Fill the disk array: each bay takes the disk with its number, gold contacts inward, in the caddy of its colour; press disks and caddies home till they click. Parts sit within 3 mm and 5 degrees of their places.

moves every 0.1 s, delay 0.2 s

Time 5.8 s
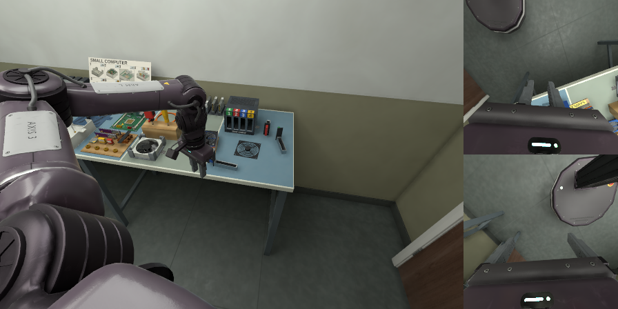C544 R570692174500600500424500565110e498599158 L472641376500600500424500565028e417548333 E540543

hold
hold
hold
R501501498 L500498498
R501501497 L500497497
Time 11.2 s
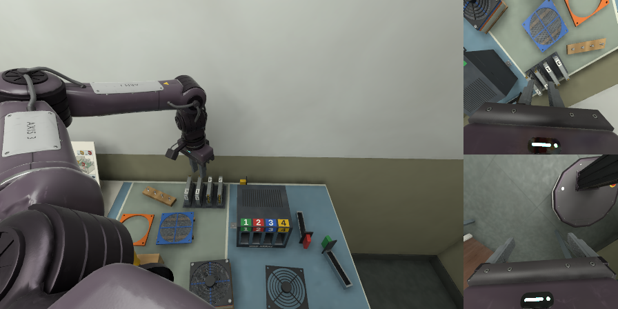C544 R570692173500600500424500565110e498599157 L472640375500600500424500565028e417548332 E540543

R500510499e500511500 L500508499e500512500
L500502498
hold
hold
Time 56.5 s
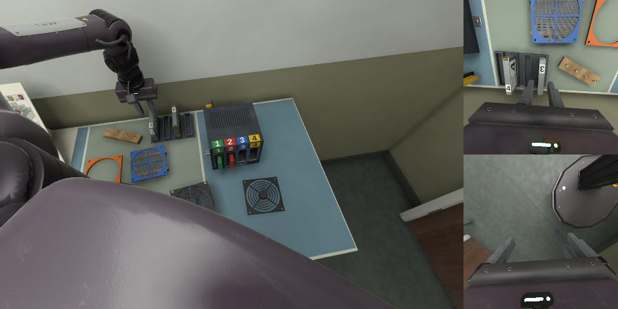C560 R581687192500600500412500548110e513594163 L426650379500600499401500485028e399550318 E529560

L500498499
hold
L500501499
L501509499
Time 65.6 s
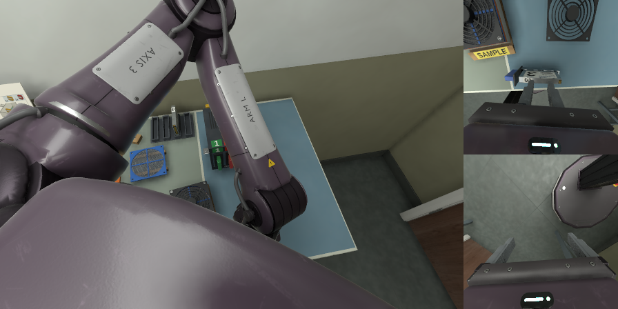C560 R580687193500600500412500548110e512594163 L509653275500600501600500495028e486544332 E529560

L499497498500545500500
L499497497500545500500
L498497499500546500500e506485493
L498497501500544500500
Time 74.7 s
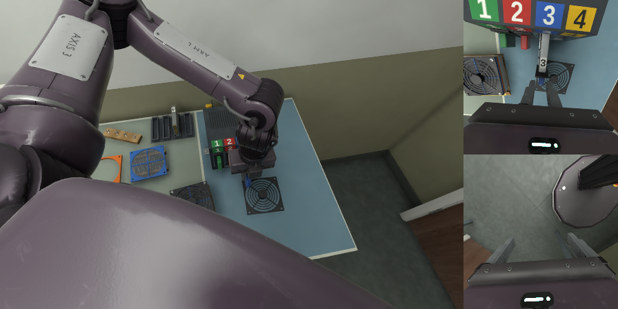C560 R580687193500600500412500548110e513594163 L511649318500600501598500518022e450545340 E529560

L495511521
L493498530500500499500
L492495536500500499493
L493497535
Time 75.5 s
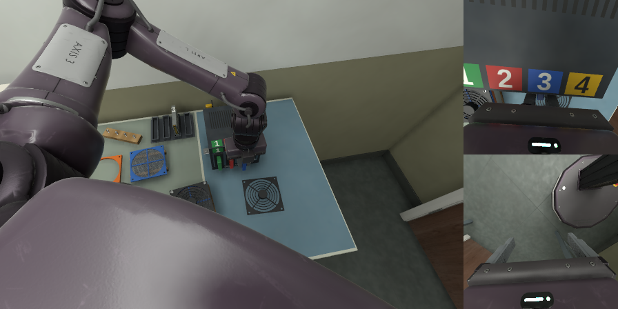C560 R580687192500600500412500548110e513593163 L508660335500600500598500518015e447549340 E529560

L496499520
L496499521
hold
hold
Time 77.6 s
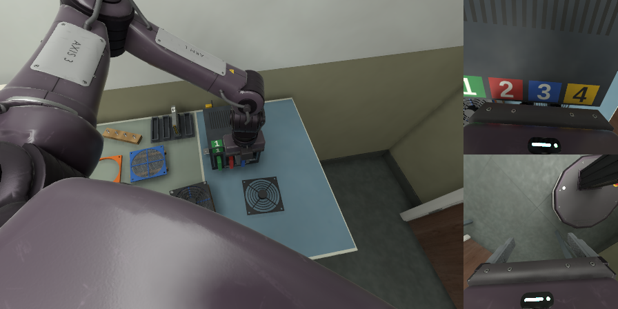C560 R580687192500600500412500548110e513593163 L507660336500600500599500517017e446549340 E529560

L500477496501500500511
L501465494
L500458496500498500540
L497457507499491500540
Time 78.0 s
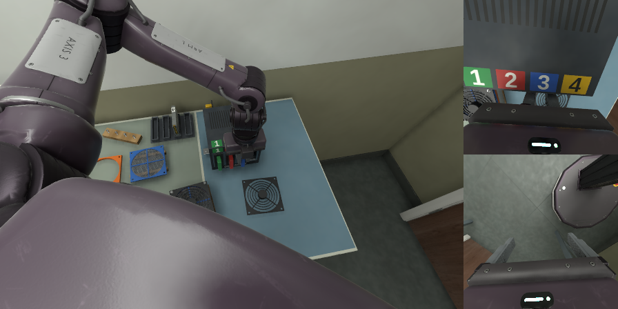C560 R580687192500600500412500548110e513593162 L508655335501600501599499517017e445546340 E529560

L494461520499483500540
L491473533500475500540e489488496
L490485540500469501528
L489494541500466500500
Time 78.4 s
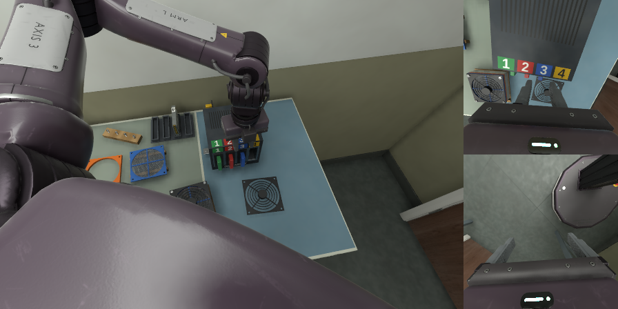C560 R580687193500600500412500548110e513593163 L507637339501600500595499530043e439539339 E529560

L489498540500464500500
L488500540500463500500
L488501539500463500500
L486503538500464500500e506506502
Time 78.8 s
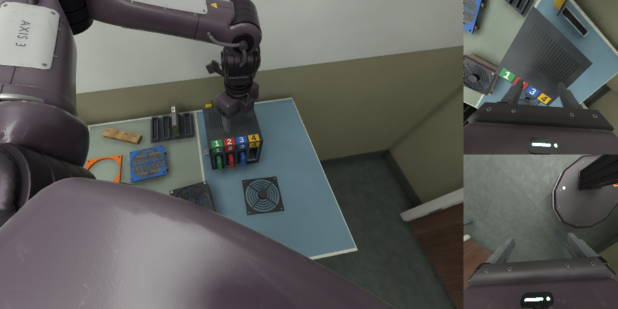C560 R580687192500600500412500548110e513593162 L502633357500600500568500573071e436538338 E529560

L486504539500465500500e507505502
L484505540501467500500e508506502
L483507539501470500500
L485506533500477500500
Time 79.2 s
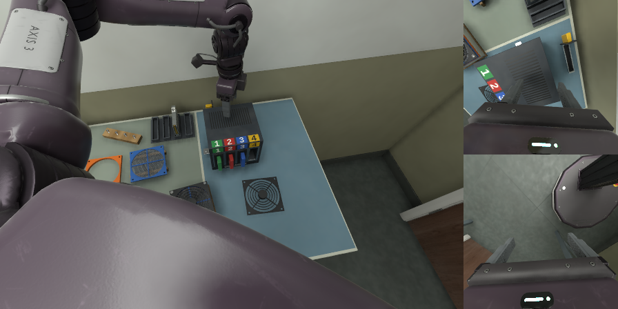C560 R580687192500600500412500548110e513593162 L497634372500600500526500597071e437541338 E529560

L489504524500486500500
L494501512501494500500
L498500503
hold
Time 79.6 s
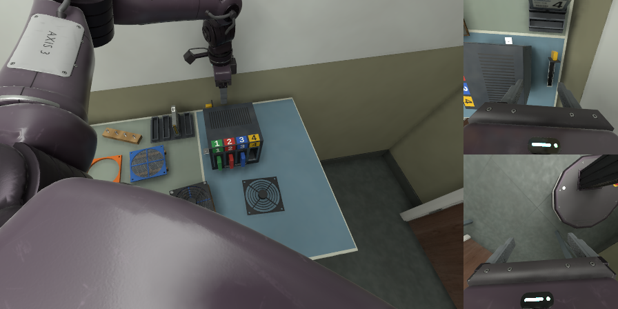C560 R580686192500600500412500548110e513593162 L491637388500600499485501599071e442544339 E529560

hold
hold
hold
L503506505
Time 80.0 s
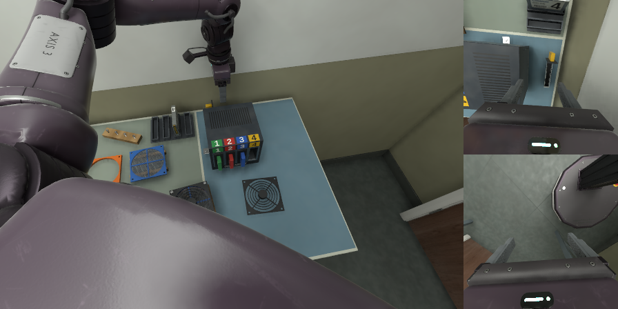C560 R580687192500600500412500548110e513593162 L490638391500600500483500598071e442544339 E529560

L505515510500500501500
L505529509
L504539505
L501539501
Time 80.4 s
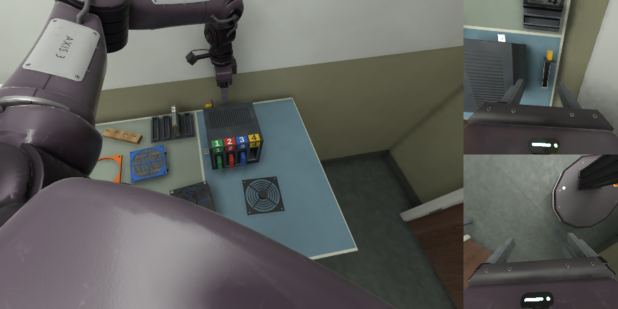C560 R580687192500600500412500548110e513593162 L491642394499600500483500598071e446547340 E529560

L499533500
L499529499
L500528498
L500528499
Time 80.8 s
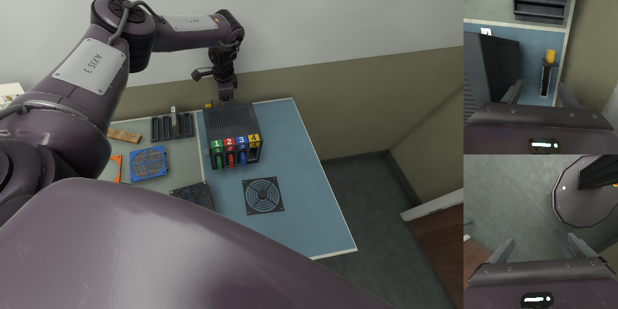C560 R580686192500600500412500548110e513593162 L492659395499600500483500598071e453556340 E529560

L500527499
L500523499
L500517499
L500509498
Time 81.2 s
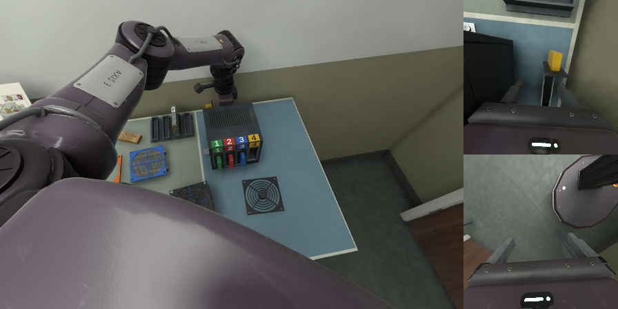C560 R580687192500600500412500548110e512593162 L492671395499600500483500599071e458565338 E529560

hold
L499499499
L499498499500500500460
L499499499500500500460
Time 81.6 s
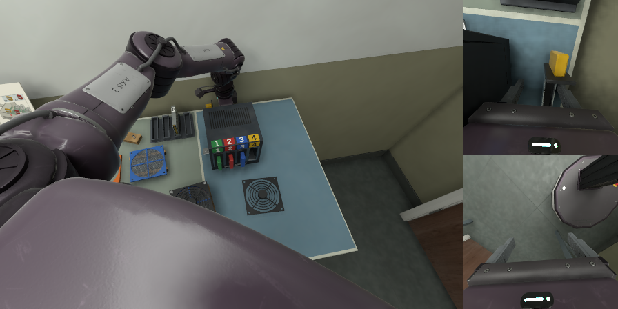C560 R580687192500600500412500548110e512593162 L492675395499600500483500599071e461569337 E529560

L500499499500500500460
hold
L500499498500500500460
L499499498500500500460
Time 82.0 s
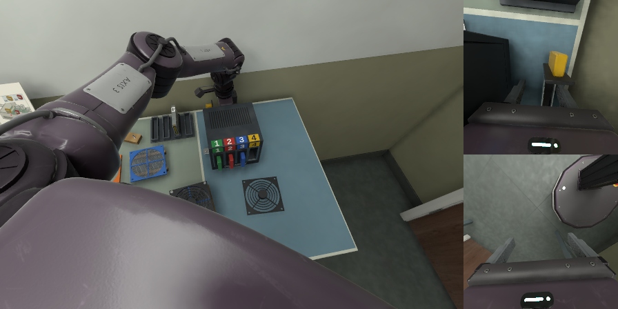C560 R580687192500600500412500548110e513593162 L492675395499600500483500599055e461569337 E529560

L499499499500500500466
hold
hold
hold
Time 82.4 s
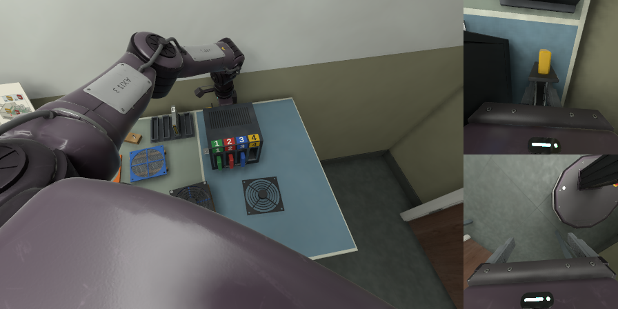C560 R580687192500600500412500548110e513593162 L492675395499600500483500599021e462569337 E529560

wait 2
L500487498
L499473498e486478507
L498460498
L498452496
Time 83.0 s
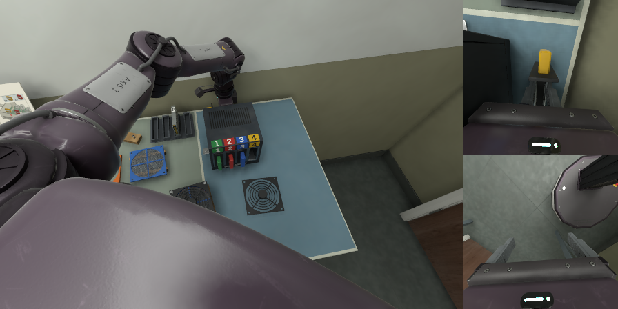C560 R580687192500600500412500548110e512593162 L492675395499600500483500599021e460567337 E529560

L496447493
L493447489
L488450482
L484455476500498500500e463475494
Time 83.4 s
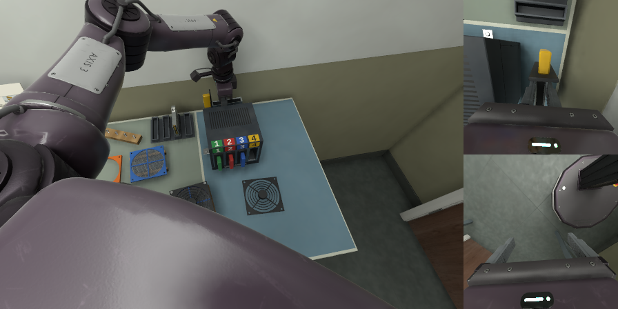C560 R580687192500600500412500548110e513593162 L491654393499600500483500599021e449554340 E529560

L478468469500489500500e458480490
L473481462499479500500e455485486
L472491459499472500500e457495484
L473496459499467500500e461503483
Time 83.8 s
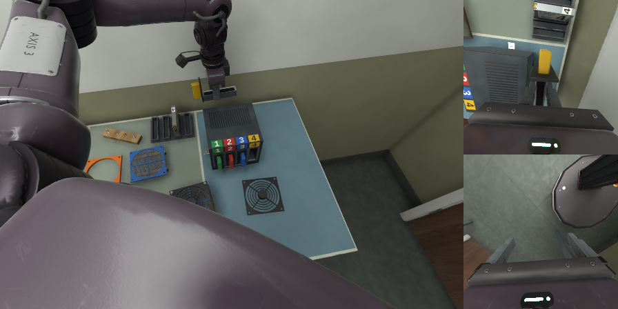C560 R580687192500600500412500548110e513593162 L484635384500600501476499597021e431543337 E529560

L475500460499465500500e462506481
L476503460500463500500
L477505460500462500500
L479508462499463500500
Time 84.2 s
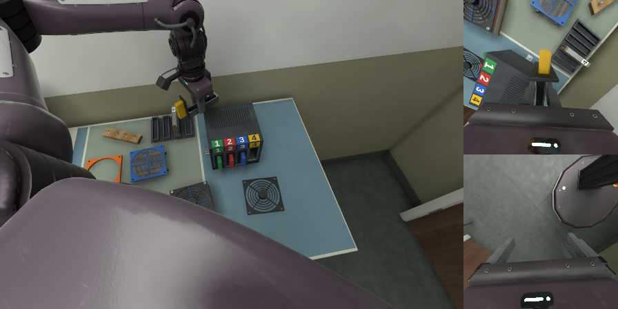C560 R580687192500600500412500548110e513593162 L472633367500600500434500575021e413543329 E529560

L482518466499463500500
L486529471500464500500
L490539478500467500500
L493545484500471500500
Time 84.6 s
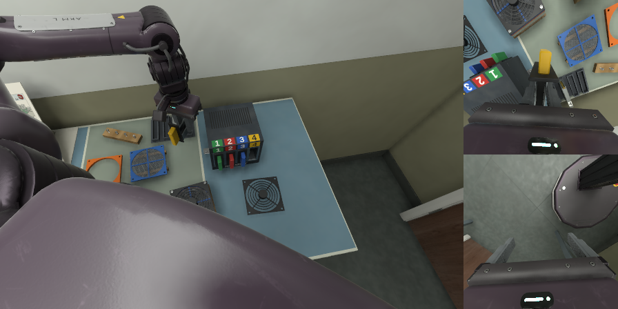C560 R580687193500600500412500548110e513594163 L463638351500600500404500527021e401547321 E529560

L495549490500481500500
L497549494500490500500
L499542496
L500532498e511507509
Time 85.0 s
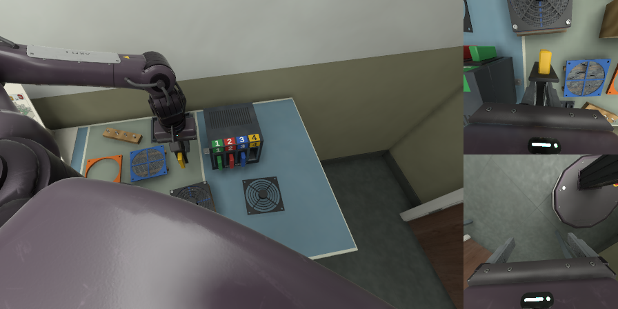C560 R580687193500600500412500548110e513594163 L459658344499600499401499486021e400552320 E529560

L500522499
L500515499
L500508499
hold
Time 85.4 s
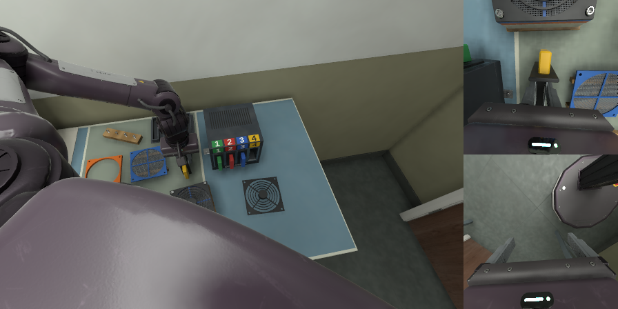C560 R580687192500600500412500548110e513594163 L458674343499600499401499483021e405557324 E529560

hold
L500500499500500500500
L500500499500500500512
hold
hold
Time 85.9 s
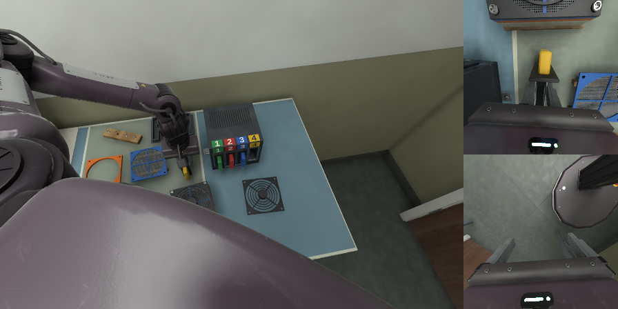C560 R580687193500600500412500548110e513594163 L458676343500600500401500483021e405558324 E529560

hold
hold
hold
L500497498
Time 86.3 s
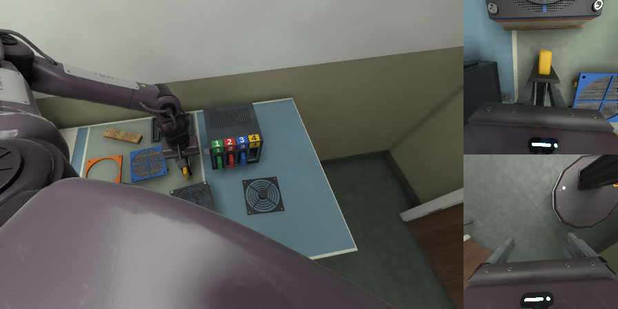C560 R580687193500600500412500548110e513594163 L458676343500600499401500483033e406558324 E529560

L500487499
L501476499501500500495
L501465499
L500459500
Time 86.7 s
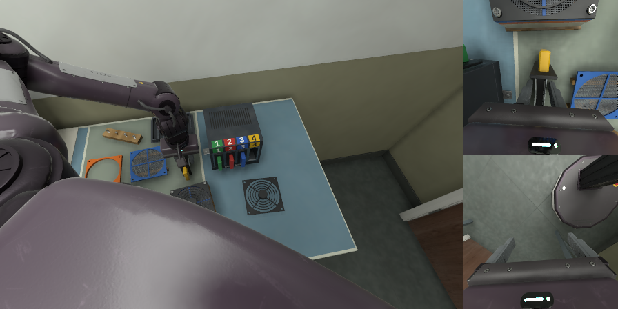C560 R580687192500600500412500548110e513594163 L458672343500600500401500483033e405557323 E529560

L498461504
L496469509
L492481525
L487490540
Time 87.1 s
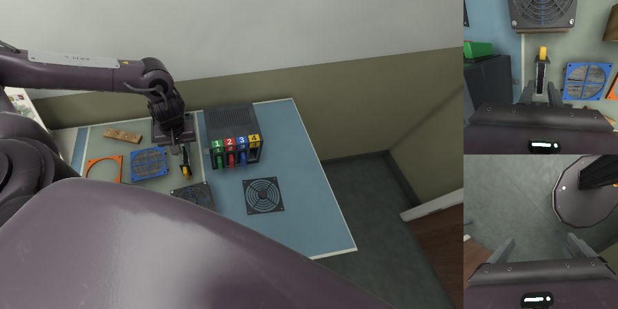C560 R580687193500600500412500548110e513594163 L458656345500600500401500483028e399553319 E529560

L485494547
L485496548
L485496548500500500500
L485496545
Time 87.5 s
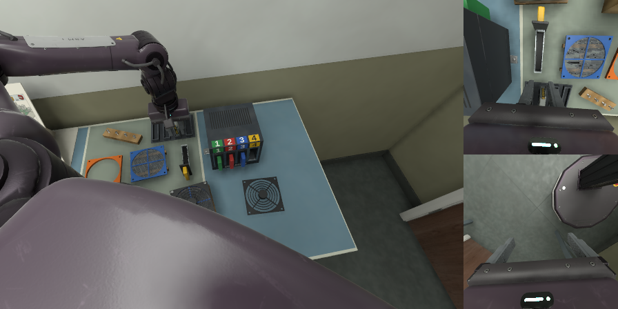C560 R580687193500600500412500548110e513594163 L452652362500600500401500483028e400552320 E529560

L488496536e516496513
L492497526
L496497514
hold
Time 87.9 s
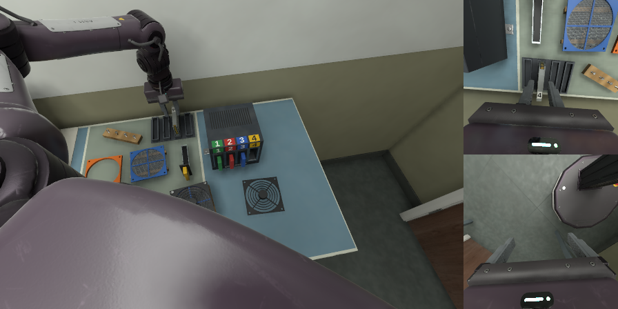C560 R580687192500600500412500548110e513594162 L447651380500600499401500483028e407551325 E529560

L500499499
hold
L500501499
L501508499
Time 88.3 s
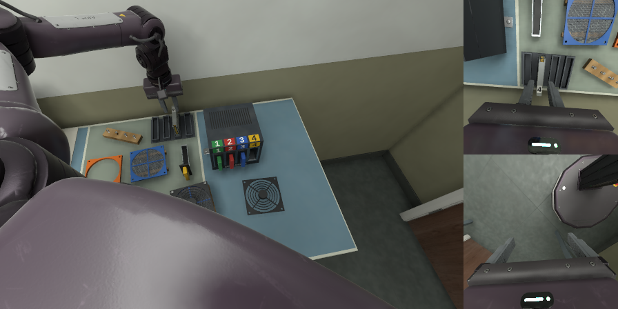C560 R580687192500600500412500548110e513594162 L446650383500600500401500483028e409551327 E529560

L501517499
L500524499
L500526499
L501524499
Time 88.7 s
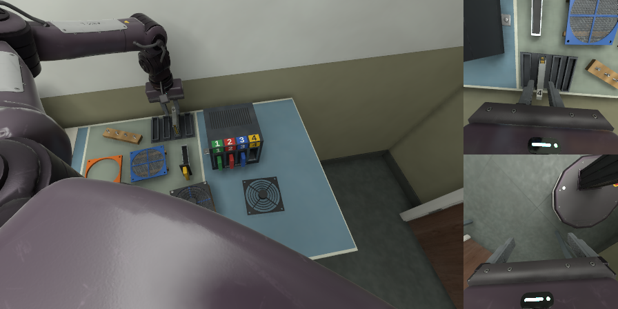C560 R580687192500600500412500548110e513594163 L446656383500600500401500483028e410552328 E529560

L500519499
L500510498
hold
hold
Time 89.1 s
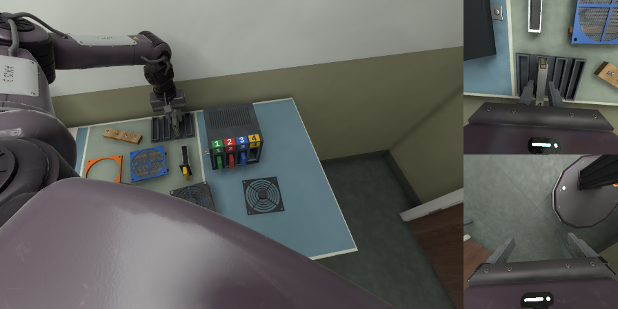C560 R580687192500600500412500548110e513594162 L446666383500600500401500483028e413556329 E529560

L500498499500500500472
hold
L501499499
hold
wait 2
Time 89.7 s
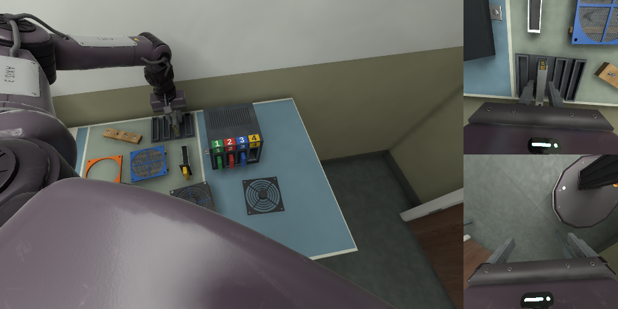C560 R580687192500600500412500548110e513594162 L446666383500600499401500483028e413557329 E529560

hold
hold
hold
hold
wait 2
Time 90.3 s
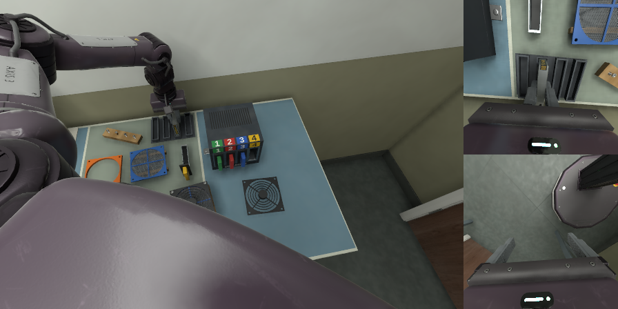C560 R580687192500600500412500548110e513594162 L446666383500600499401500483014e413557329 E529560

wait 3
L501498499
hold
hold
L501487498
L501475498500501500500
L501464497501504500500
L502459495500510500500e489484493
L504463492500523500500e491484494
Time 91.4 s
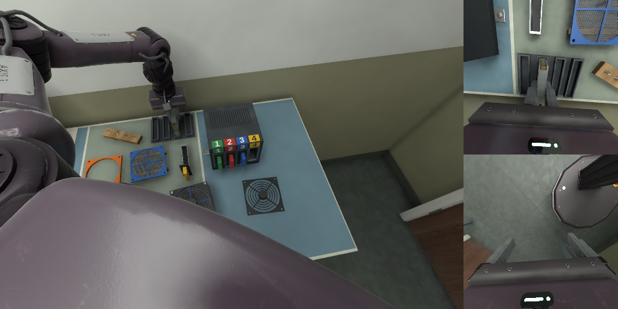C560 R580687192500600500412500548110e513594162 L446661382500600499401500483014e412555328 E529560

L507472489500535500500
L508482486500540501500
L509489484500542501500
L509495483500543500500
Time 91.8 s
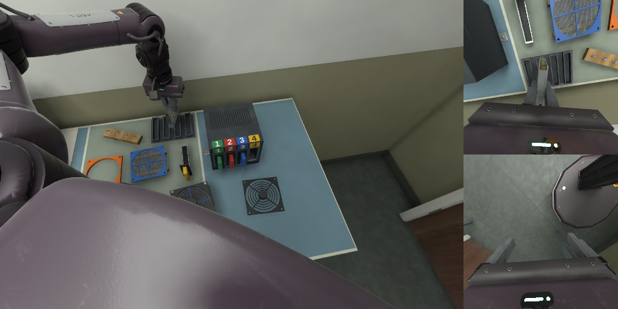C560 R580687192500600500412500548110e513594162 L448647380500600500401500517014e407549325 E529560

L509499483500542500500
L510501484500542500500e500495499
L510501485500542500500
L510500485500542500500
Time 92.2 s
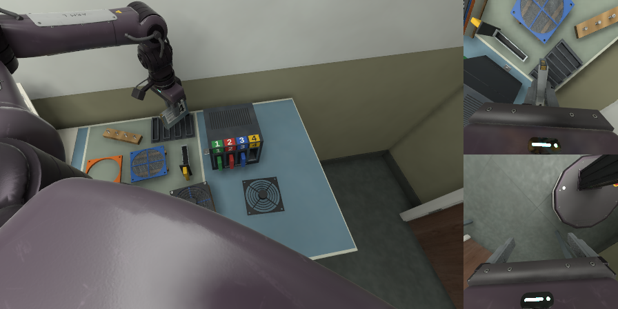C560 R580687192500600500412500548110e513594162 L452644373500600500431500572014e404548324 E529560

L510500484500542500500
L510499485500542500500
L510499485500543500500
L511499485500543500500e504496502
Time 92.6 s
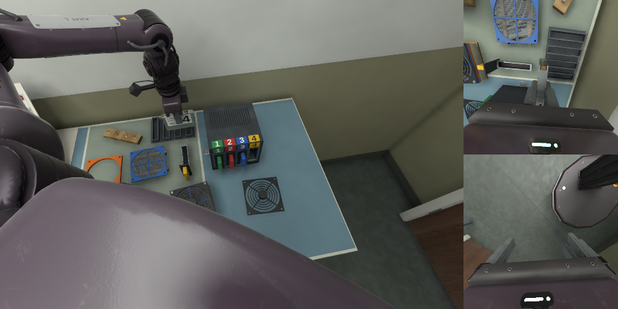C560 R580687192500600500412500548110e513594162 L456645367500600500488500599014e404547323 E529560

L512498485500542500500
L513497485500542500500
L513497484500542500500
L514497483500542500500
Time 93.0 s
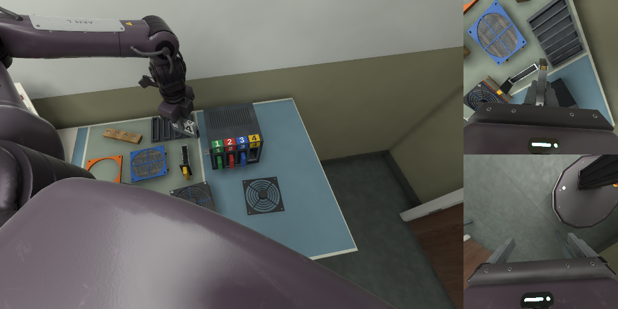C560 R580687192500600500412500548110e513594162 L461645361500600500551500586014e405546324 E529560

L515496482501540500500e507495504
L515497483501533500500
L512497486500524500500
L507498492500513500500
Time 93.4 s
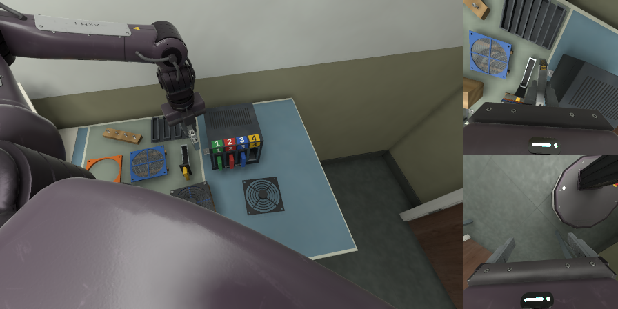C560 R580687192500600500412500548110e513594162 L467644354500600500592500539014e406544325 E529560

hold
hold
hold
hold
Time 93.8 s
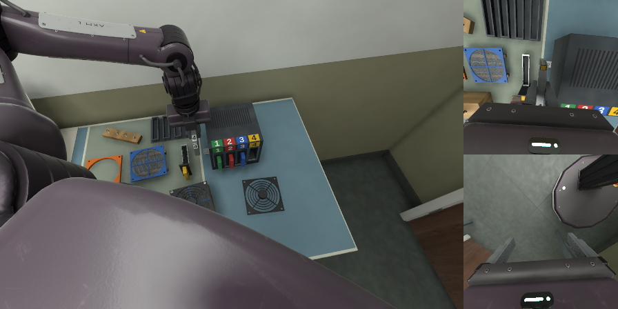C560 R580687192500600500412500548110e513594163 L470644350500600501599500517014e408544326 E529560

L489500496
L478504493
L473518490500499500500
Re501500500 L475531488500498500500e485517488
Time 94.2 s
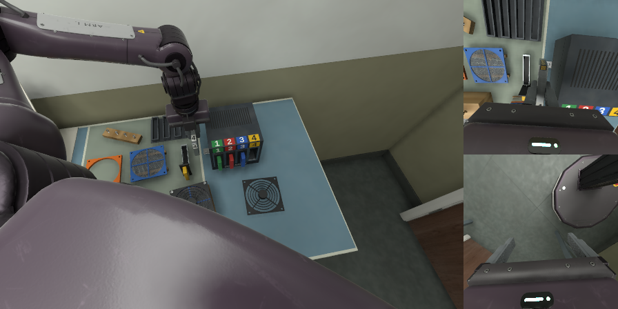C560 R580687192500600500412500548110e513594162 L468644350500600501598500517014e406544325 E529560

L484532491e493515493
L494526496e501509500
L500520499e505507504
L501518498e505505505
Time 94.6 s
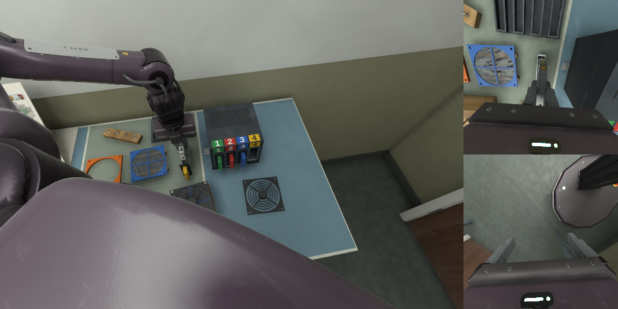C560 R581687193500600500412500548110e514594163 L458656346500600500598500519014e400550320 E529560

L501517498
L500517499
L499515499
L500515498
